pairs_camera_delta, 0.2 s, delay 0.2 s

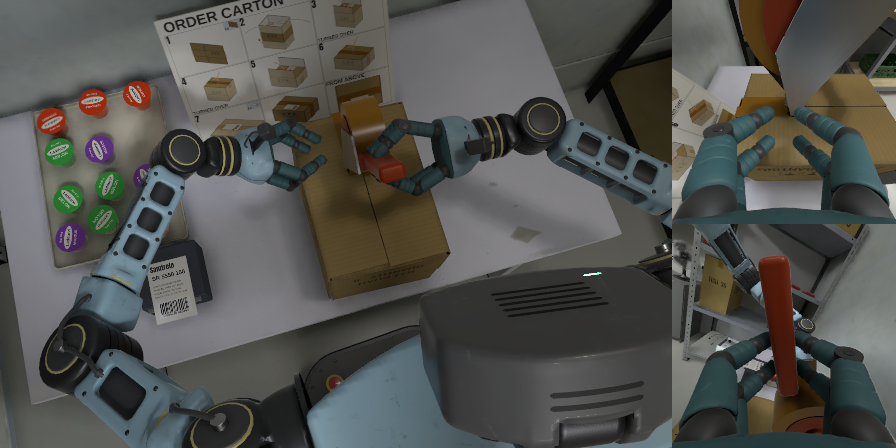R 62 -82 869, -97 24 -7, -22 -96 -18, 15, tips 18 -16 130, 19 15 130, -19 18 130, -19 -13 130. L -41 -112 1034, 84 -7 53, 24 94 -25, 20, tips 19 18 131, 19 -18 131, -19 -18 131, -19 18 131. Base. Camera 1250, 0 -26 -97

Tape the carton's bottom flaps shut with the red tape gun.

R: position x=+3 y=+9 z=-2 rotation rx=-1.2 ry=+0.5 rz=+0.0 grip=-15 thumb thumb_x=+1 thumb_y=+27 thumb_z=-14 index index_x=-1 index_y=-38 index_z=-28 middle middle_x=-1 middle_y=-42 middle_z=-31 ring ring_x=-1 ring_y=+35 ring_z=-24 | L: position x=+2 y=+7 z=-6 rotation rx=+0.5 ry=-0.1 rz=+0.0 grip=+1 thumb thumb_x=+0 thumb_y=+0 thumb_z=+0 index index_x=+0 index_y=+0 index_z=+0 middle middle_x=+0 middle_y=+0 middle_z=+0 ring ring_x=+0 ring_y=-1 ring_z=+0 | base forward=-90 left=+8 turn_left=+0.0
